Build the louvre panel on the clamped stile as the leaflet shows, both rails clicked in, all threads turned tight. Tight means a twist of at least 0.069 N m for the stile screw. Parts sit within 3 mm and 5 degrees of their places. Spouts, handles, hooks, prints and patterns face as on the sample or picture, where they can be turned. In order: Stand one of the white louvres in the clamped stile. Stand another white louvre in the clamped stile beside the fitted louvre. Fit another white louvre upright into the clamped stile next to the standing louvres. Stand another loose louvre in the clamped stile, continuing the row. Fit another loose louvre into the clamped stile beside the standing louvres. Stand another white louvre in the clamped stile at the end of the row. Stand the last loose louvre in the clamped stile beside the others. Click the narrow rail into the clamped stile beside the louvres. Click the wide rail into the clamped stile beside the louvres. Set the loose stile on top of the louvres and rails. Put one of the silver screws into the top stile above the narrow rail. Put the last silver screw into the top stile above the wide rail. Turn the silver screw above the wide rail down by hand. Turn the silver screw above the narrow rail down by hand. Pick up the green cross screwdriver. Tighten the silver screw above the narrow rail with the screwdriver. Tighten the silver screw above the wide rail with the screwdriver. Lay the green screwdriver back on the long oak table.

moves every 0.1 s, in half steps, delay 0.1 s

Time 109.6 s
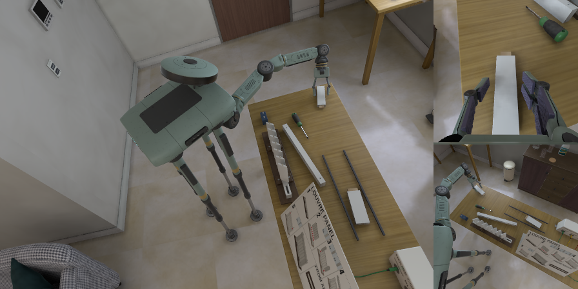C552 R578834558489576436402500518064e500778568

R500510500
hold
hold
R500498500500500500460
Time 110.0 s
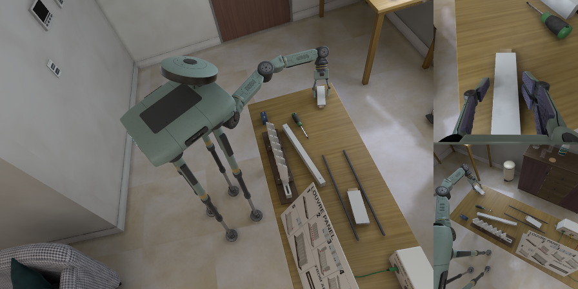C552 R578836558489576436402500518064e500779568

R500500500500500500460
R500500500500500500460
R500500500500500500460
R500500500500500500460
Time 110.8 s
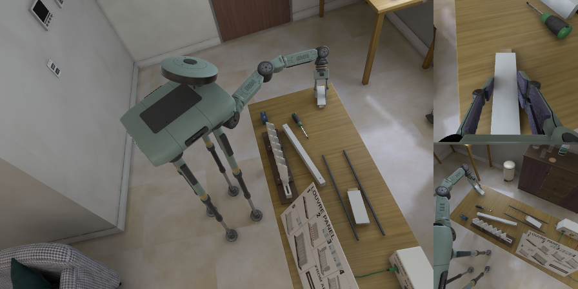C552 R578836558489576436402500518044e500779568

hold
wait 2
R500488500
R501472502
R501450502
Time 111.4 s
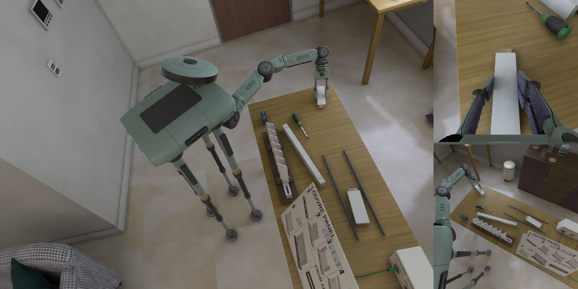C552 R578835558489576436402500518044e500779568

R500432500
R497422500e501456494
R500420500
R500438500
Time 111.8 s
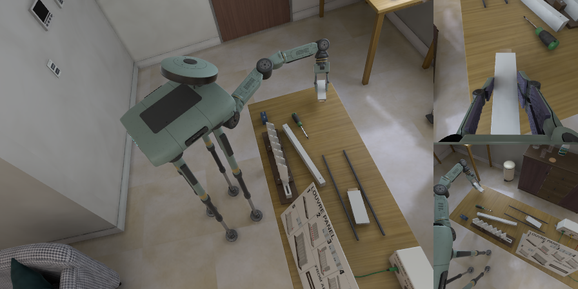C552 R578819558489576436402501517044e500769566

R500464500
R500484500
hold
hold
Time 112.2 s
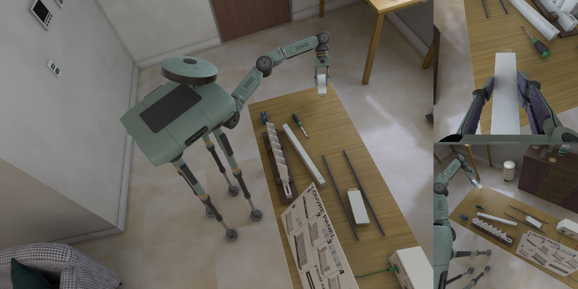C552 R578812558489576436402500518044e500768566

hold
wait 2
B498498502
B494494505
B489489508
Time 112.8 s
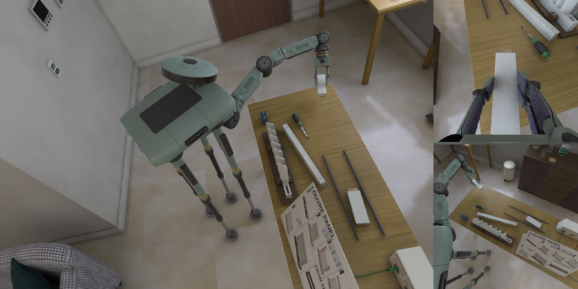C552 R578812558489576436401500517044e500768565

B485485512
B481482515
B477478519
B474474522
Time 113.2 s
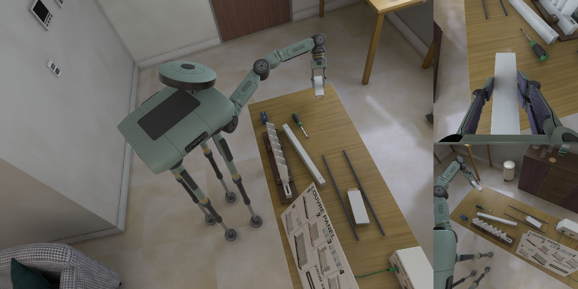C552 R571812555492576435401500512044e493768558

B470471524
B467467527
B465465528
B463462531
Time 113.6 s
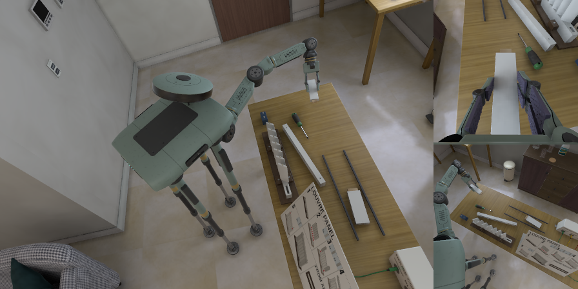C552 R561812549498576435400501504044e483768546

B460460533
B458458535
B457457535
B456456536
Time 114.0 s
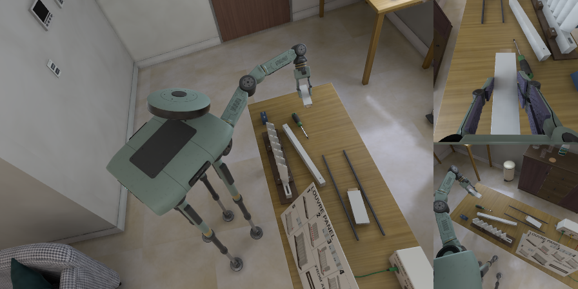C552 R550812541504576435400501495044e474768534

B456455537
B456455537
B457456536
B457456536
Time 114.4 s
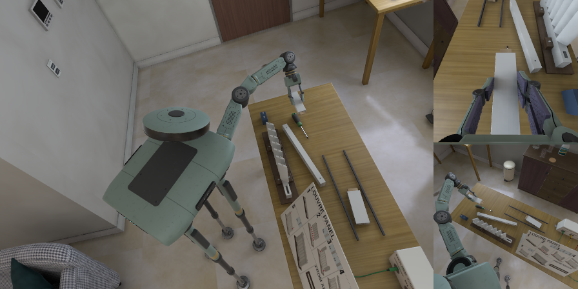C552 R538812531511576436401501484044e463768515

B458457535
B458458535
B461461532
B464464530
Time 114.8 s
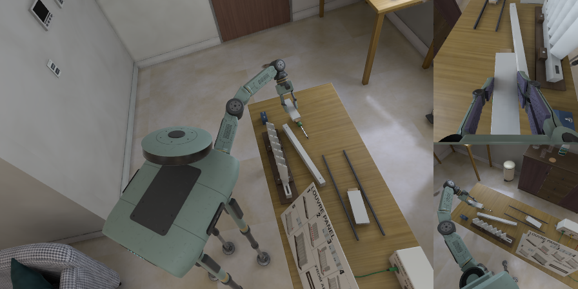C552 R527812519518576437404501473044e454768495

B467467527
B469470525
B471472523
B475475521
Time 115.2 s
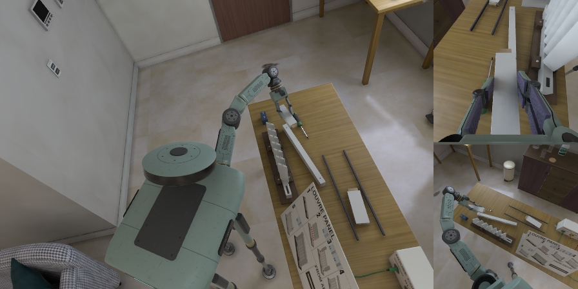C552 R520812510523576439406501465044e449768479

B479480517
B483484514
B487487511
B492492507
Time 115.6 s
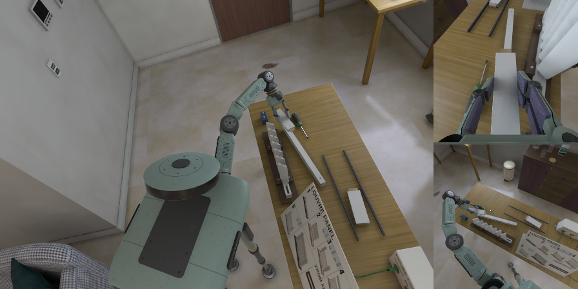C552 R515812503526576440408501460044e446768467

B496496503
hold
hold
hold
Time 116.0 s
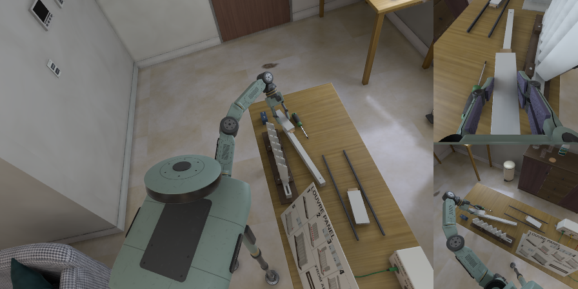C552 R515812503527576440408500460044e446768466

hold
R506494498501492502500
R512490496504482502500
R522480492505470503500
R531470491505458503500
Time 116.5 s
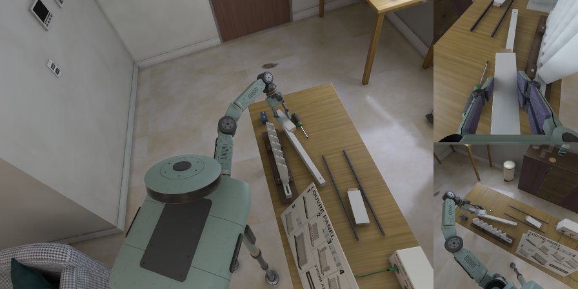C552 R517811502531577445413500452044e439763466

R537466491507448505500
R535464495507446505500
R534462501504444505500e456462487
R530464509502444506500e462488495
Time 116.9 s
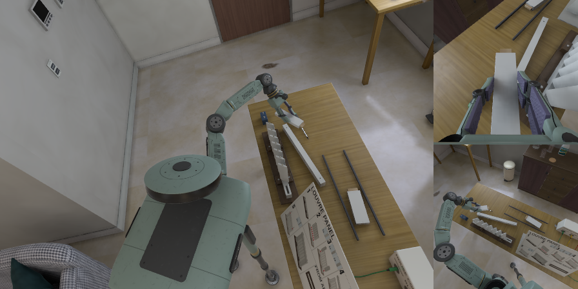C552 R525803501545581463437500422044e428753463

R522466521498446504500e472502500
R517466530494446505500e483508501
R509472537490446503500e490504500
R503476542487444503500e492500499
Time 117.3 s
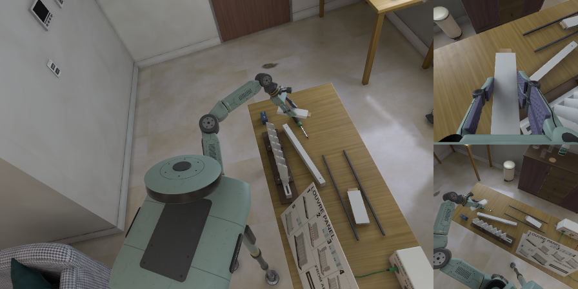C552 R529797505553583480469496405044e425753463

R492480545484446503500e493502501
R485484545480448501500
R481488543477450500500
R479490540477450500500
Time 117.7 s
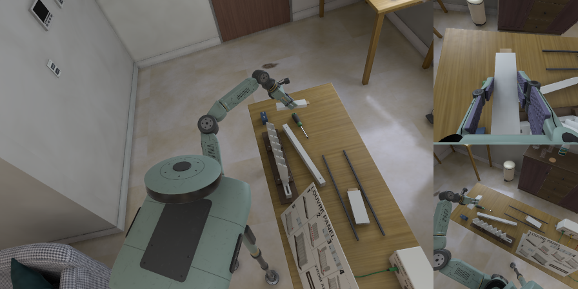C552 R528792514557582492510484402044e423753463

R478494536474452500500e490504500
R474494534473452499500e487510503
R473498530472452497500
R472500525472454497500
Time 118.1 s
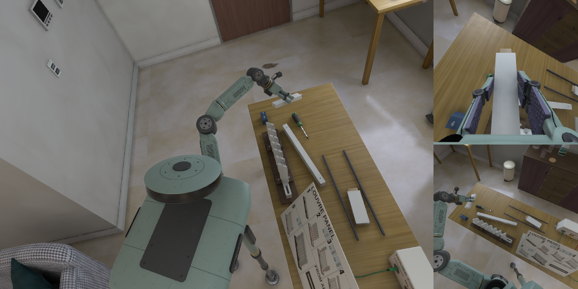C552 R523791522559581498545465417044e421753462

R472500520472456497500
R473500517469454497500
R471502515469454497500e478504498
R472502510469454497500e472506497
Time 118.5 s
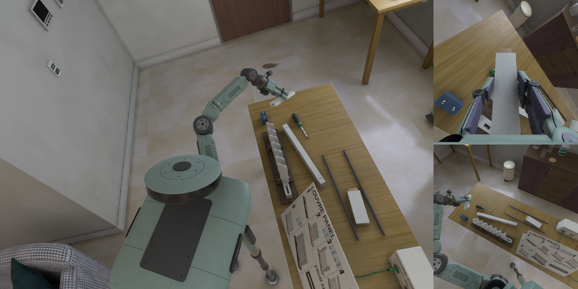C552 R516791527561579501568448448044e417752461

R471504508468454495500e472498494
R473504504468456495500e474496493
R472506500468456495500e468506495
R472506497467456494500
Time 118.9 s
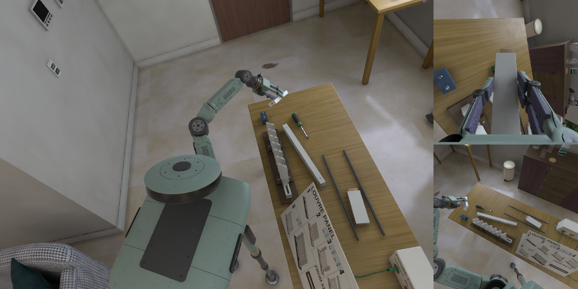C552 R510792529563578504578437493044e409753460

R472506494467458494500
R472506491465458495500e464504488
R470506485464456493500e460506489
R471508483464458493500e457508485
